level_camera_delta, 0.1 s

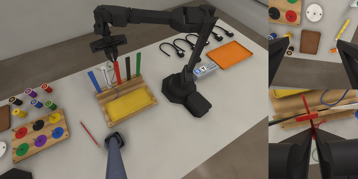R -97 438 405, 9 99 -14, -94 4 -34, 2. L -646 330 59, 0 100 -3, -83 -2 -56, 66. Camera 651, 0 87 50, 100 0 0

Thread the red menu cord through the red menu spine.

R504501497492500496499 L500500500500500500500
